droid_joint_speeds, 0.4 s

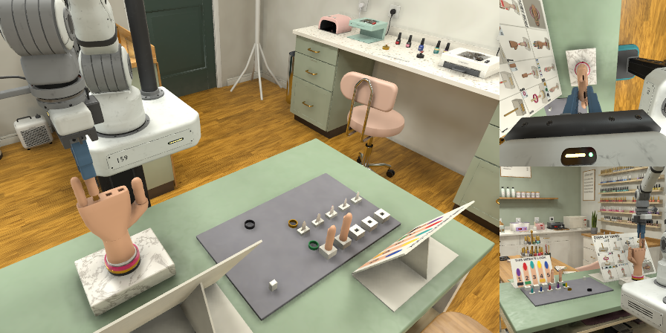R joints 23 9 118 0 54 68, 445 -161 1148, -1 0 -100, -100 1 1, 16. Torso joints 601. Base. Camera 975 -214 1478, -66 48 -58, 59 81 0

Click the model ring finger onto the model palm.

[0.00, 0.03, 0.03, 0.00, -0.06, 0.00, 1.00, 0.000, 0.000, 0.000, 0.000]
